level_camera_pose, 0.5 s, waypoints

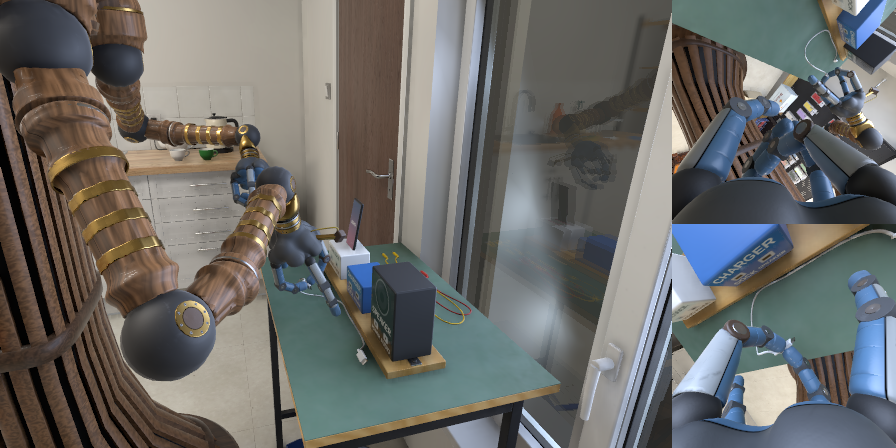R -69 480 913, 20 95 26, -79 31 -53, 1, tips 0 -10 162, 116 0 177, 0 11 163, -121 0 176. L -239 375 1195, 18 67 -72, 98 -10 15, 0, tips 0 -33 117, 22 0 179, 0 4 156, -22 0 179. Base. Camera 1369, 0 33 94, 100 0 0
R483620478520595526421531447001t500500500i500500500m500500500r500500500 L440594549518567428598490515000t500500500i500500500m500500500r500500500 B500500500

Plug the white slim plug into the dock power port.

R466613507510589545442542430001t500505496i499500500m500489492 Lt500498504m500503498
